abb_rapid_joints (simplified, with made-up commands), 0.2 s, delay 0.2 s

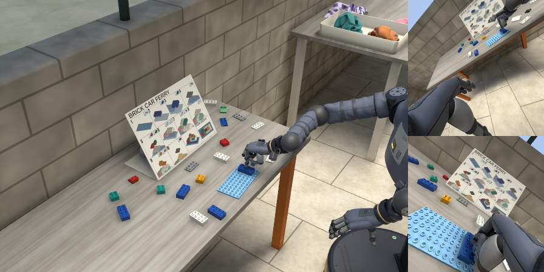R joints 67 14 -72 85 12 -94 87, 669 -58 40, 30 -6 -95, 85 -44 30, 0, tips 21 44 80, 17 47 124, 6 43 74, -10 40 66, -22 38 60. L joints 57 118 -49 126 113 -53 -8, 358 420 165, 1 0 -100, -94 34 0, 96, tips 15 12 123, 21 -106 124, 4 -106 125, -13 -107 122, -28 -104 102. Torso joints 506. Base. Camera 736 1374 1177, 6 -82 -57, -100 -8 0
T_ROB_R: MoveAbsJ [67.3,14.0,-71.5,85.2,12.1,-94.0,86.6], v10, fine, tool0;
T_ROB_R: g_MoveTo 0.0;
T_ROB_R: Set_thumb [20.7,44.0,80.3];
T_ROB_R: Set_index [17.4,46.7,124.1];
T_ROB_R: Set_middle [6.2,43.5,74.1];
T_ROB_R: Set_ring [-10.2,40.1,66.2];
T_ROB_R: Set_little [-21.9,38.5,59.8];
T_ROB_L: MoveAbsJ [56.6,117.7,-49.1,126.0,112.9,-52.8,-8.1], v10, fine, tool0;
T_ROB_L: g_MoveTo 96.0;
T_ROB_L: Set_thumb [15.1,12.0,123.1];
T_ROB_L: Set_index [21.1,-105.7,124.2];
T_ROB_L: Set_middle [4.0,-106.2,125.3];
T_ROB_L: Set_ring [-12.5,-106.9,121.5];
T_ROB_L: Set_little [-28.1,-104.4,102.2];
Set_torso [506.2];
Set_base [0.0,0.0,0.0];

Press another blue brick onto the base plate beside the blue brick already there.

T_ROB_R: MoveAbsJ [66.2,13.8,-72.1,83.7,11.9,-92.5,86.8], v50, fine, tool0;
T_ROB_R: Set_thumb [21.2,44.2,80.6];
T_ROB_R: Set_index [17.4,48.8,125.2];
T_ROB_R: Set_middle [6.1,43.5,74.0];
T_ROB_R: Set_ring [-9.8,40.2,66.3];
T_ROB_R: Set_little [-22.1,38.6,60.0];
T_ROB_L: MoveAbsJ [56.2,117.0,-48.5,125.6,112.6,-53.1,-7.7], v20, fine, tool0;
Set_torso [505.3];
